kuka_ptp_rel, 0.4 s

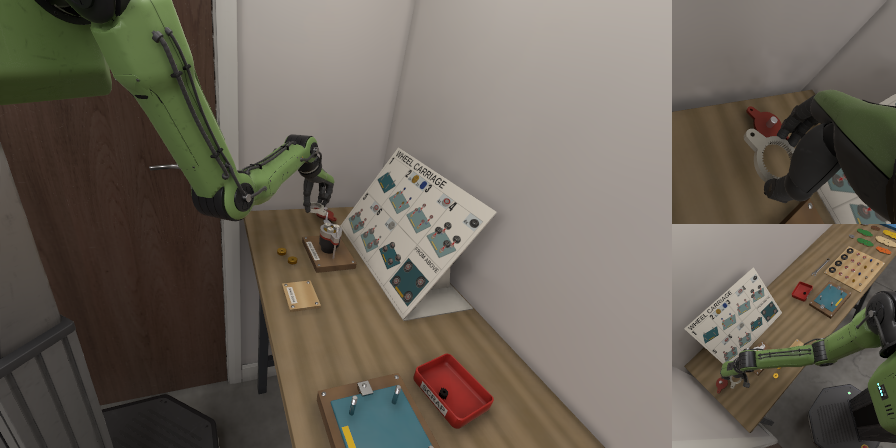R joints 16 8 85 -64 13, 580 -237 82, 0 0 -100, 97 -22 0, 51, tips 15 13 124, 24 79 125, 6 78 125, -10 42 57. Torso joints 885. Base. Camera -287 -607 533, 83 28 -47, 38 -92 12

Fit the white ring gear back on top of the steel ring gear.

PTP_REL {A1 -2.67, A2 4.14, A3 13.48, A4 -11.95, A5 6.36}
GRIP(35.7)
SET_ring({ring_x 0.0, ring_y 1.2, ring_z -1.2})
